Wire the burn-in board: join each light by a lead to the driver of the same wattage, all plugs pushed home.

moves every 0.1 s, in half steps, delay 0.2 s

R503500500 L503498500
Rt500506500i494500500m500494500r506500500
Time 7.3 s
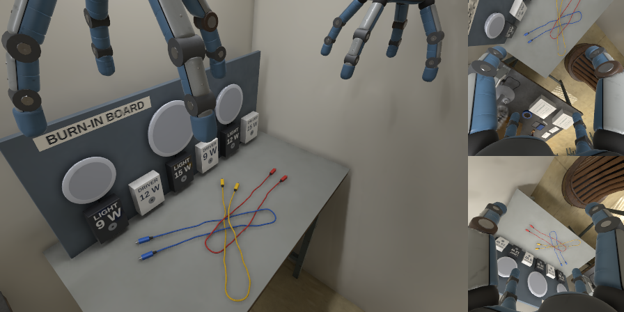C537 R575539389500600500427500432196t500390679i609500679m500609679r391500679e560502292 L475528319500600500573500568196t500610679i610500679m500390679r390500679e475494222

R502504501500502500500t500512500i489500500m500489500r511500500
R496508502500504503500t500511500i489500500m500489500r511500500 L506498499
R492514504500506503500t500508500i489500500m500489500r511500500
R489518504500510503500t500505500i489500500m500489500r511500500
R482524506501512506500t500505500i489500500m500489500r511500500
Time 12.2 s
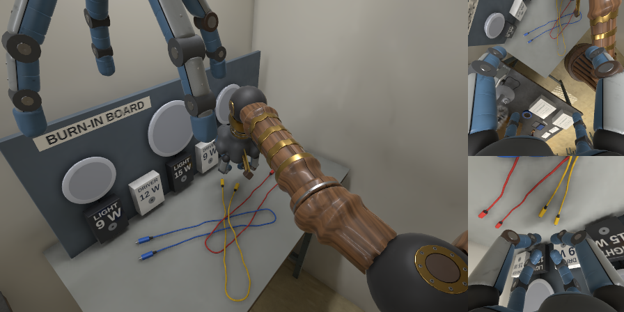C537 R501626409492589545419467549034t500473679i526500679m500526679r474500679e555571285 L475528319500600500573500568196t500610679i610500679m500390679r390500679e475493222

R479524504504512501500
R486520504502508501500
R490512503502506501500
R494506501502504501500e498500512
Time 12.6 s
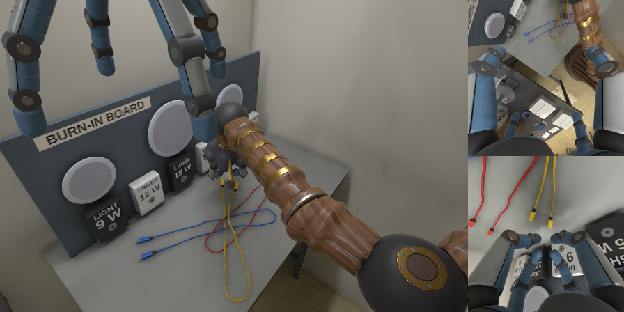C537 R495632411496587549424466555034t500473679i526500679m500526679r474500679e555576289 L475528319500600500573500568196t500610679i610500679m500390679r390500679e475493222

R497502500
hold
hold
hold
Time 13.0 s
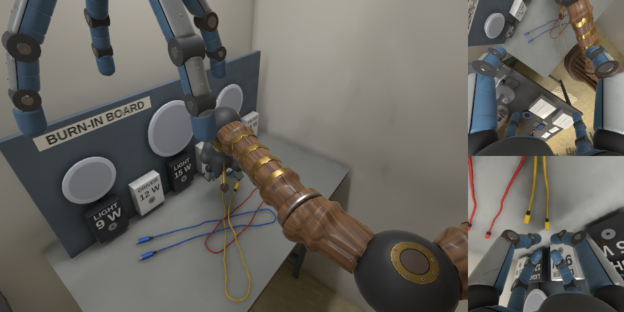C537 R494634411497587550426465557034t500473679i526500679m500526679r474500679e555576290 L475528319500600500573500568196t500610679i610500679m500390679r390500679e475493222

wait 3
R506496499
hold
hold
R503498500502500501500
R503502500506500502500
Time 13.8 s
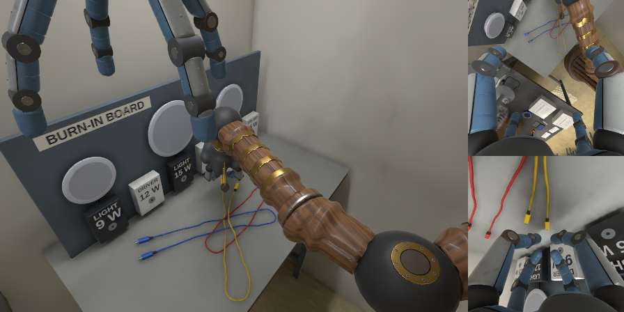C537 R494634411497587550426465557034t500473679i526500679m500526679r474500679e555576290 L475528319500600500573500568196t500610679i610500679m500390679r390500679e475493222

R504508498512500502500
R506520499520500501500
R504526498527500501500
R505530497530498501500
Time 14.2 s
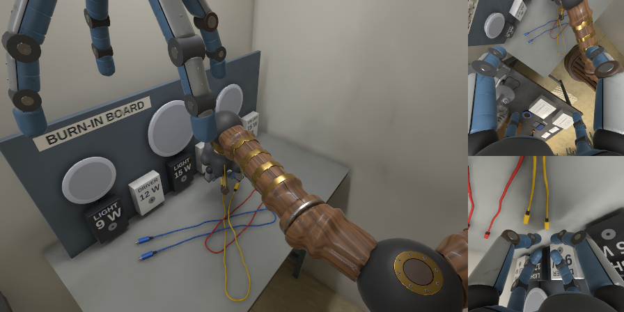C537 R494635411496583555426461555034t500473679i526500679m500526679r474500679e558582286 L475528319500600500573500568196t500610679i610500679m500390679r390500679e475493222

R505530497529498502500
R504528498523500503500e528556487
R503524500514500501500
R503520500507500501500
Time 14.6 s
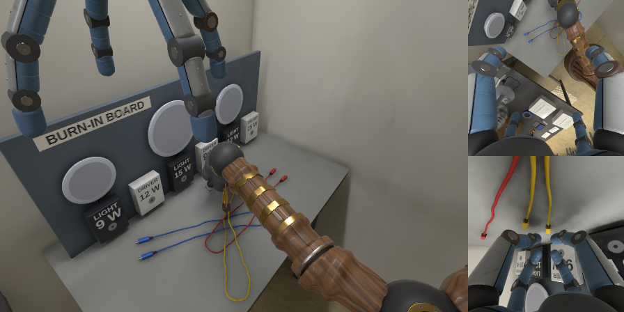C537 R495641411495570571426450545034t500473679i526500679m500527679r474500679e565596280 L475528319500600500573500568196t500610679i610500679m500390679r390500679e475493222

R503514500
R503510500
R503506500
hold
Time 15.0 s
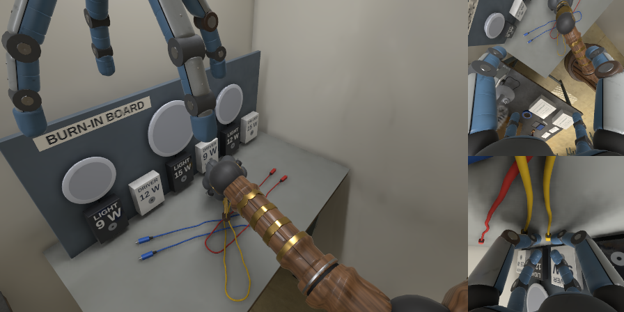C537 R494645411495567574426447542033t500474679i526500679m500527679r474500679e567600280 L475528319500600500573500568196t500610679i610500679m500390679r390500679e475494222

R504504501
Rt500497501
hold
Rt500500501i498499500m500498500r502500500
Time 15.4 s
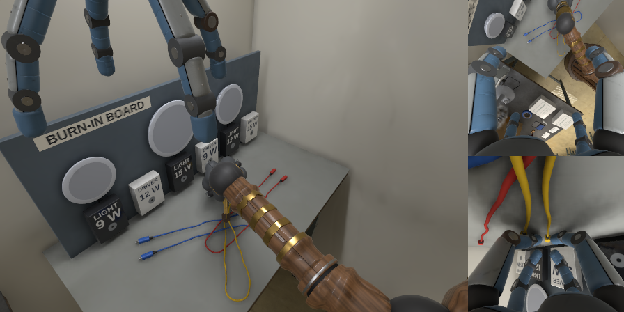C537 R494646411495567574426447542031t500476678i526500678m500527679r474500679e567600280 L475528319500600500573500568196t500610679i610500679m500390679r390500679e475494222

R503504500t500506501i493499500m500492500r508500500
R504504498t500510501i489499500m500488500r512500500
R504504498t500502499i498499499m500496498r504500498
R502502497t500505496i491499494m500490494r510500494
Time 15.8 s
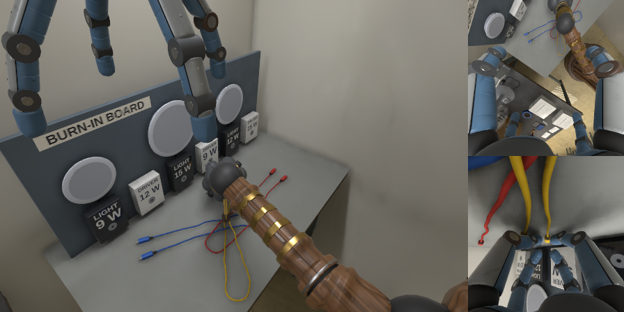C537 R494646411495567574426447543024t500479679i522500679m500523679r477500679e567600280 L475528319500600500573500568196t500610679i610500679m500390679r390500679e475494222

R502502497t500509493i484498489m500486490r514500490
R502502497t500511494i482498490m500485491r515500491
R502500497t500508496i487497494m500493496r507500496
R502500497t500502499i494496498m499501501r499502501
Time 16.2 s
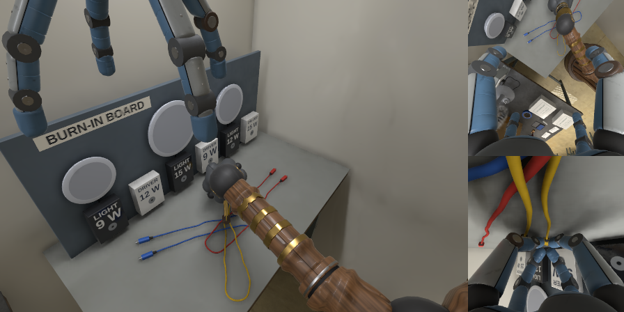C537 R495647411495567574426447542007t500484676i516504675m501510673r490499673e568601280 L475528319500600500573500568196t500610679i610500679m500390679r390500679e475494222

Rt500501499i497496498m499503502r497502502
Ri496496498
Rt500503499i494496497m499499500r501501500
Rt500505498i491496496m500496498r504500498
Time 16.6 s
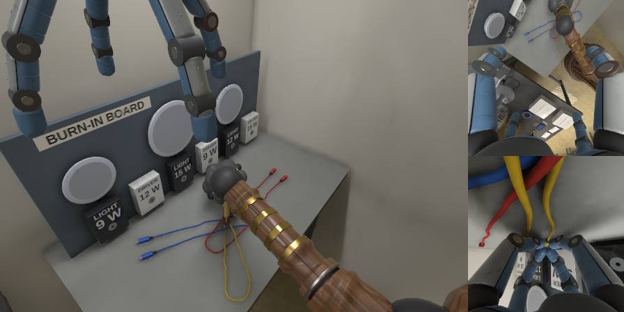C537 R495647410495567574426447542009t500484676i517504676m501512674r488499674e568601280 L475528319500600500573500568196t500610679i610500679m500390679r390500679e475494222

Rt500506497i489496494m500494496r506500496
R503500500t500507496i487496493m500492495r508501495
Rt500508496i487495493
Ri487495493m499493496r507501496
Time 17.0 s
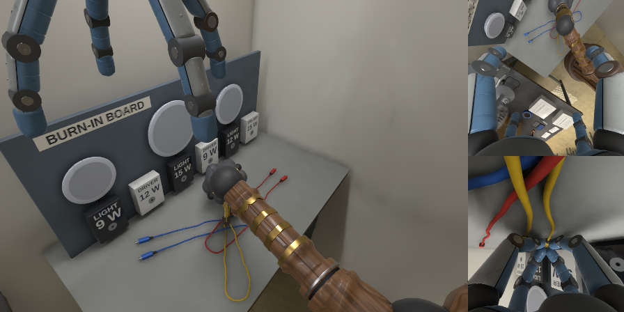C537 R495648410495567574426447542007t500485676i516505676m501511673r490499673e568601280 L475528319500600500573500568196t500610679i610500679m500390679r390500679e475494222

hold
hold
hold
R501494498t500508496i485495492m499492496r508501496
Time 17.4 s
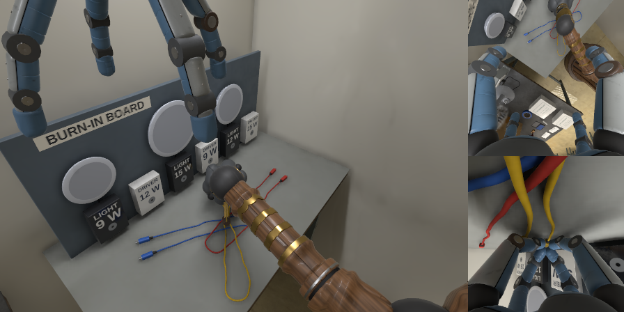C537 R495648410495567574426447542005t500485676i516505676m501510673r490499673e568601280 L475528319500600500573500568196t500610679i610500679m500390679r390500679e475494222

R500486497
R498474496t500509495
R498466493i484495491m499491495r509502495
R494460488500496500500t500507496i487495493m499494497r506502497e491476493
R488456483500492500500t500503499i494495498m499500501r500502501
